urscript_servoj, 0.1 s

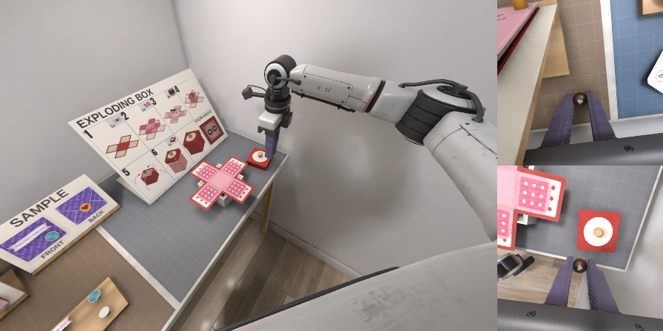R joints 83 35 -83 77 -96 91 -4, 553 -217 98, 0 0 -100, 71 -70 0, 23. L joints 98 88 -120 68 -82 68 -159, 345 674 15, 3 2 -100, -66 75 0, 22. Torso joints 359. Base. Head -16 48. Camera 146 -22 524, 64 -18 -74, -28 -96 0
servoj([1.4500, 0.6029, -1.4524, 1.3375, -1.6838, 1.5962, -0.0675]) # right
rq_move(210) # right
servoj([1.7102, 1.5275, -2.0954, 1.1934, -1.4283, 1.1851, -2.7826]) # left
rq_move(210) # left
set_torso([0.359])
set_base([0.000, 0.000, 0.0000])
set_head([-0.2788, 0.8390])

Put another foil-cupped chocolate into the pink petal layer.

servoj([1.4499, 0.6035, -1.4524, 1.3383, -1.6839, 1.5960, -0.0673]) # right
rq_move(215) # right
servoj([1.7254, 1.5382, -2.0795, 1.2039, -1.4459, 1.2117, -2.7776]) # left
rq_move(214) # left
set_base([0.000, 0.000, 0.0001])
